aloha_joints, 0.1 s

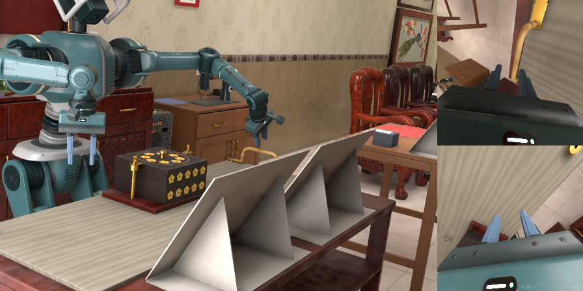R joints 107 68 -107 106 -83 87 -99, 429 -344 1021, -1 3 -100, -70 -71 -1, 41. L joints 102 62 -122 84 69 -92 19, 450 540 965, -16 57 -81, -14 -82 -55, 36. Torso joints 434. Base. Camera 1483 -1350 1406, -53 82 -22, 83 56 9
[1.788, 1.078, -2.134, 1.461, 1.212, -1.605, 0.326, 0.33, 1.865, 1.193, -1.867, 1.842, -1.443, 1.515, -1.730, 0.37, 0.434, 0.000, 0.000, 0.000]

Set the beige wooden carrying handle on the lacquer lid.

[1.787, 1.077, -2.134, 1.459, 1.213, -1.603, 0.324, 0.33, 1.844, 1.242, -1.876, 1.817, -1.494, 1.507, -1.731, 0.37, 0.434, 0.000, 0.000, 0.000]
